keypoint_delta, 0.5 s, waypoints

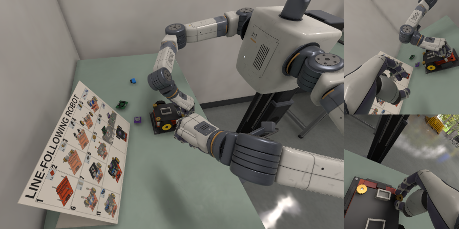R 75 571 537, 0 100 1, 100 0 -4, 11, tips 15 33 124, 24 58 125, 6 60 125, -10 40 59, -21 39 54. L 63 401 282, -21 94 27, 56 34 -75, 26, tips 15 -26 125, 24 -67 125, 7 -67 126, -10 -40 66, -21 -39 60. Base. Camera 657, 3 73 68, 100 -4 0

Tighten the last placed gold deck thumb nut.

R500500499522500517478500484t502516495i498493497m500491496r500501498l500500499 L500500500498499503503502496t500500500i500500500m500500500r500500499l500500500 B500500500
